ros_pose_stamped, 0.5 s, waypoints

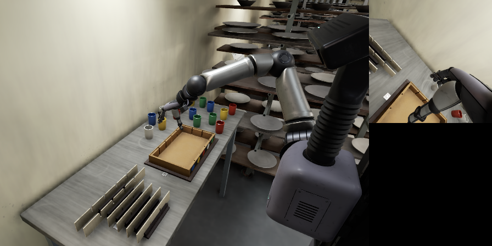R 540 -110 256, 0 0 -100, 100 0 0, 81, tips 13 -10 103, 18 89 104, 3 90 105, -11 90 102. Base. Camera 152 524 696, 39 -77 -50, -88 -47 4
pose: {position: {x: 0.5395, y: -0.1097, z: 0.2561}, orientation: {x: -0.707, y: -0.707, z: 0.001, w: 0.000}}
gripper: {position: 0.0806}
thumb: {thumb_x: 0.0125, thumb_y: -0.0103, thumb_z: 0.1033}
index: {index_x: 0.0178, index_y: 0.0890, index_z: 0.1043}
middle: {middle_x: 0.0033, middle_y: 0.0896, middle_z: 0.1053}
ring: {ring_x: -0.0106, ring_y: 0.0899, ring_z: 0.1022}
base: {forward: 0.0000, left: 0.0000, turn_left: 0.000}

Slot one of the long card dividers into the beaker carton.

pose: {position: {x: 0.5374, y: -0.1124, z: 0.2564}, orientation: {x: -0.707, y: -0.707, z: 0.000, w: 0.000}}
base: {forward: 0.0105, left: 0.0284, turn_left: 0.017}
